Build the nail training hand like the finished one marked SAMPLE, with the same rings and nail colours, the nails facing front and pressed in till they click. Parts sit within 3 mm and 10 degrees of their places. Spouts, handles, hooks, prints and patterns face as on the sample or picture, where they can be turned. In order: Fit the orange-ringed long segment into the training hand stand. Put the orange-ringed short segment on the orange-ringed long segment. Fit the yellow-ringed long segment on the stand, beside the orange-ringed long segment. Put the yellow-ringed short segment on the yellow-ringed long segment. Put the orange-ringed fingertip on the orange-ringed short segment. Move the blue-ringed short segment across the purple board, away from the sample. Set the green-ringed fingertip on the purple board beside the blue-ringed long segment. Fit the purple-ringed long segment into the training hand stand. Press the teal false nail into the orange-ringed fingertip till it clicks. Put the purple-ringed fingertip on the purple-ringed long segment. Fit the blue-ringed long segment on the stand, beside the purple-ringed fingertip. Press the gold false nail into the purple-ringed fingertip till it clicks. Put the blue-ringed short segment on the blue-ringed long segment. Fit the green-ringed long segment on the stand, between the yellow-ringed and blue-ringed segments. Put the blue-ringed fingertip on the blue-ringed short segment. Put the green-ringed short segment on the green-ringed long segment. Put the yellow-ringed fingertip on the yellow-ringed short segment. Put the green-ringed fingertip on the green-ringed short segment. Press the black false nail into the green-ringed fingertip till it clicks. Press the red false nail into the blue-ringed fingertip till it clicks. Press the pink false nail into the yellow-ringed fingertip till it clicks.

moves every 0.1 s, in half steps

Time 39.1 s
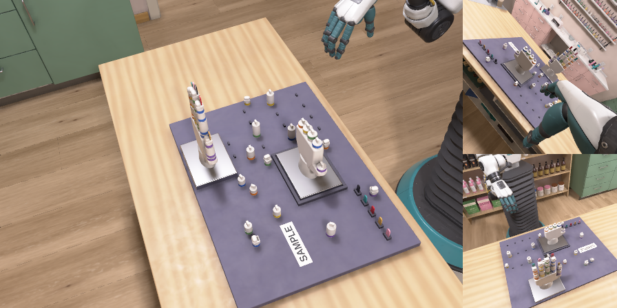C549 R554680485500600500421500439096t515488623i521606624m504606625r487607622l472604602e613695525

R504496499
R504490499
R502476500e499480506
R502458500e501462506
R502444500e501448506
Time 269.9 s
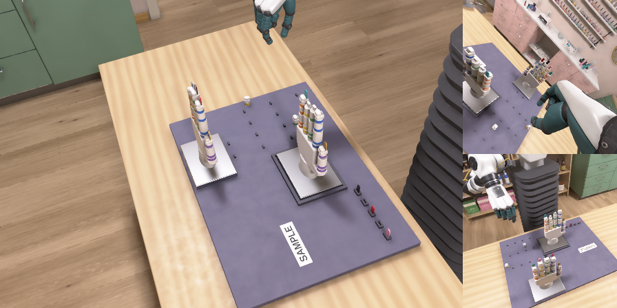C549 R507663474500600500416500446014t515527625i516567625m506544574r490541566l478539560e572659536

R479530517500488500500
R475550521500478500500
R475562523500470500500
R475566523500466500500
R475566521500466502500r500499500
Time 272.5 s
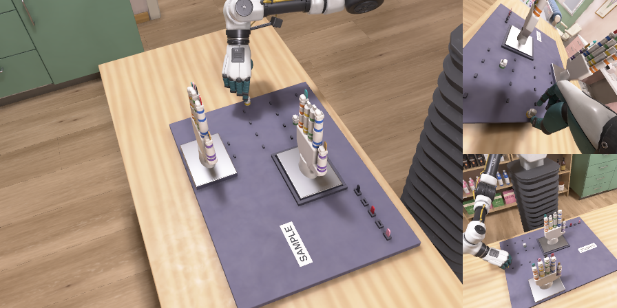C549 R486722493500600500491500400014t515527625i516567625m506544574r490540566l478539560e564664516

R502520498
R504514499
R504510499
R504504501
hold
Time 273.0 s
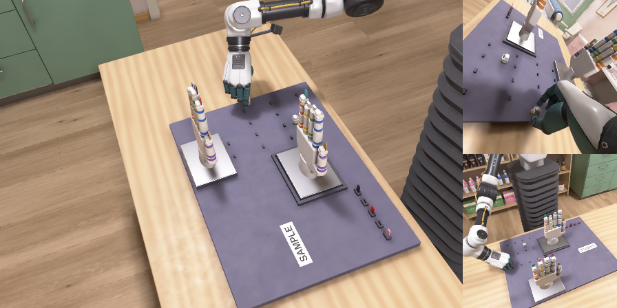C549 R486727492500600500491500400014t515527625i516567625m506544574r490540566l478539560e563664514

hold
Rt500506500i500495500
hold
Rt500506500i500495500
Rt500506500i500495500
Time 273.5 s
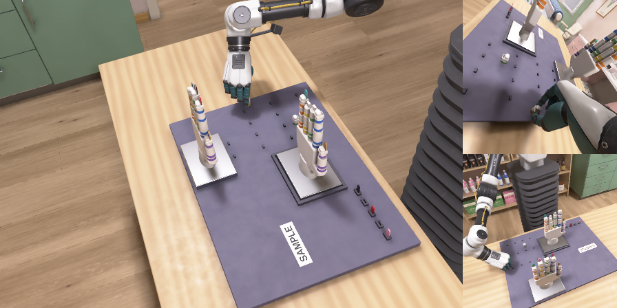C549 R486727493500600500491500400006t515532625i516562626m506544574r490540566l478539560e563664514

Rt500506500i500495500
Rt500504498i500496498
Rt501511496i502489496m500500498r500501498l501501498
Rt502519493i503482493m500500497r500500497
R502492498t502520493i503481493m500500497r500500497l501500497
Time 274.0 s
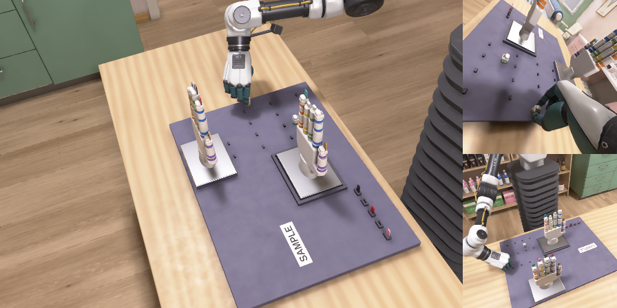C549 R486727493500600500491500400003t515534624i516560625m506544572r490540564l479539558e563664514

R504472499500502502500t502520493m500500497r500500497l501500497
R506452499502506502500m500500497r500500497
R512442500502516500500m500500497r500500497l500500498
R516442498500528500500m500500497r500500497l500500498
R521444497498536500500
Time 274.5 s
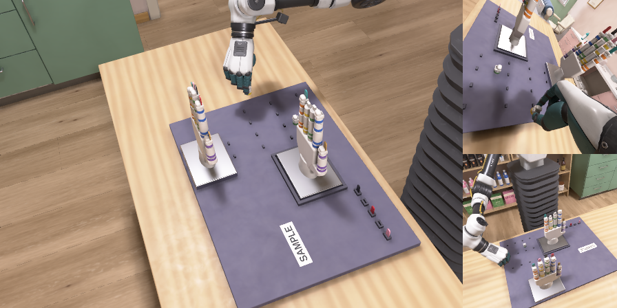C549 R488715492499600501477500403003t515534624i516560625m506544568r490540560l479539554e569665524

R521446495498538500500m500500497r500501497l500501498
R519446495500536500500
R519448495500536500500m500500497l500501498
R519448495500536500500
R519452495498534500500i503481493m500501498r500501499l500501499
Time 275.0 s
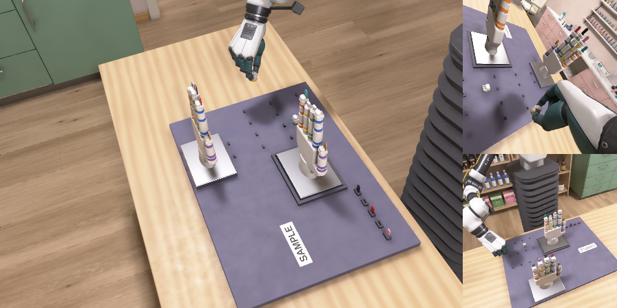C549 R492702491499600501447500415003t515535624i516560625m507544564r490541557l478541552e578661540

R519454495498528500500
R519462497500520500500
R513476496m500500499r500501499
R505490497
R500498498498500498500
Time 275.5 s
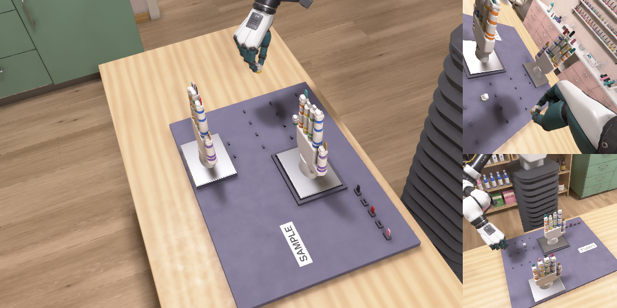C549 R495696491499600500437500422003t515534624i516560625m507545563r490542556l478541551e580655547

R500498498
R500496498500500500500
R502496498 B499502500
B498508500
B495517500
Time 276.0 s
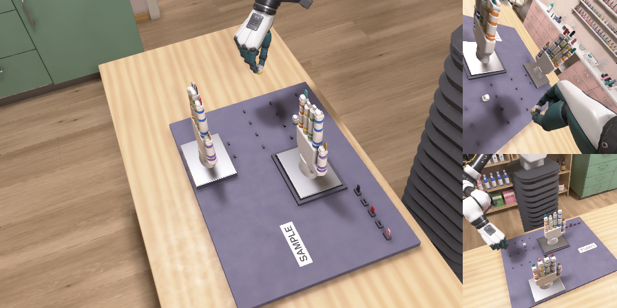C549 R496697490500600500437500422003t515534624i516560625m507545563r490542556l478541551e581654546

B493527500
B490536500
B488543500
R505496497 B486549501
B485553501
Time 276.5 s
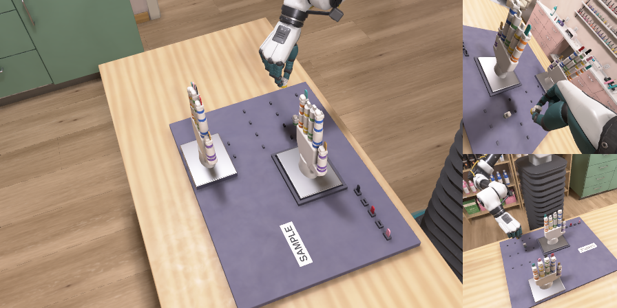C549 R513696473500600500437500422003t515534624i516560625m507545563r490542556l478541551e596655532

B484556501
B484557500
B484559500
B484556500
B485553501
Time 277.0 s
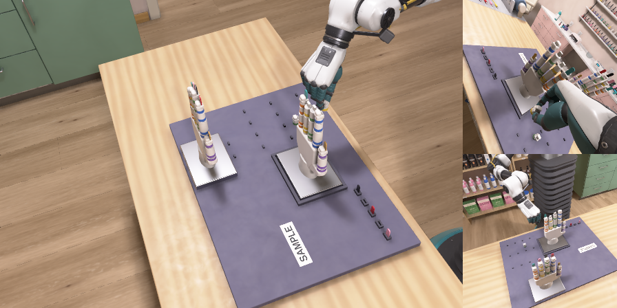C549 R536696450500600500438500422003t515534624i516560625m507545563r490542556l478541551e618655509

B486548501
B488543500
B490536500
B492528500
B495519500
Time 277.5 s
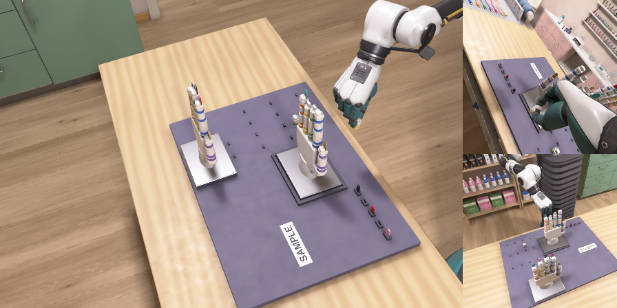C549 R551696436499600500438500422003t515534624i516560625m507545563r490542556l478541551e634654493

B498509500
hold
hold
hold
hold
